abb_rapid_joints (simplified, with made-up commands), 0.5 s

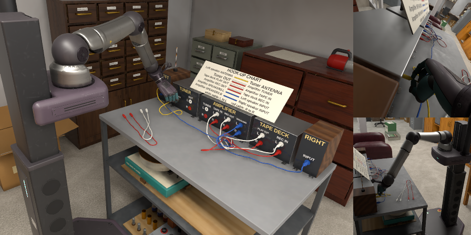R joints -19 82 11 54 120 -63 -25, 668 124 41, 28 0 -96, -2 -100 0, 0, tips 14 41 105, 19 54 108, 7 45 63, -10 42 56, -22 42 52. Torso joints 820. Base. Camera -348 -902 697, 64 62 -46, 72 -69 6
MoveAbsJ [-18.6,82.0,10.7,54.3,120.3,-63.1,-25.1], v10, fine, tool0;
g_MoveTo 0.0;
Set_thumb [14.0,40.6,104.8];
Set_index [18.8,53.8,107.8];
Set_middle [6.6,44.8,62.8];
Set_ring [-10.4,42.0,56.3];
Set_little [-21.8,41.6,51.5];
Set_torso [820.3];
Set_base [0.0,0.0,0.0];

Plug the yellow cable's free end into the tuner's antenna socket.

MoveAbsJ [-18.5,81.1,10.5,56.5,119.3,-61.8,-23.8], v30, fine, tool0;
g_MoveTo 0.2;
Set_thumb [18.0,43.6,102.8];
Set_index [19.9,50.7,103.9];
Set_middle [6.6,43.8,68.8];
Set_ring [-10.3,41.3,59.1];
Set_little [-20.9,40.6,55.3];
Set_base [0.6,0.0,0.0];
